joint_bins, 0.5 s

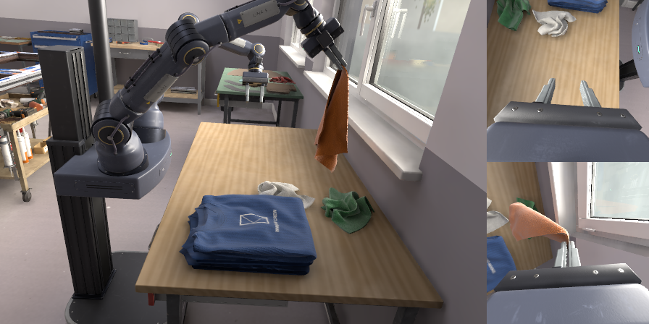R joints -9 43 29 35 -53 70 -72, 721 -163 1298, 71 0 -71, 71 0 71, 3. L joints 30 29 20 76 5 79 -103, 504 276 1071, 1 -57 -82, -100 -1 0, 49. Torso joints 541. Base. Camera 419 -1165 1421, 4 91 -41, 100 -1 7

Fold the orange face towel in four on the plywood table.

129 128 128 128 128 128 128 0 127 128 128 128 128 128 129 114 128 123 232 128
